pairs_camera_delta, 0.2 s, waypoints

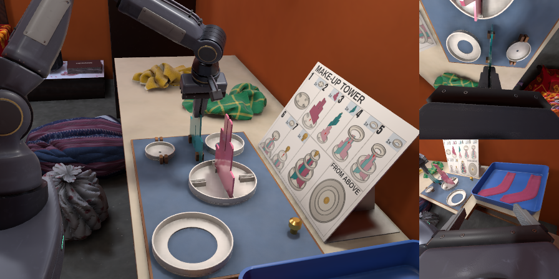R -35 202 302, 55 17 82, 68 48 -55, 110. L -29 -74 1057, -14 64 76, -97 7 -23, 4. Camera 600, 5 -87 -49

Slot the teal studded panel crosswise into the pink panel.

R: position x=+0 y=+0 z=+0 rotation rx=+0.0 ry=+0.0 rz=-0.1 | L: position x=+1 y=-17 z=-10 rotation rx=+0.0 ry=+0.0 rz=+0.0 grip=-4
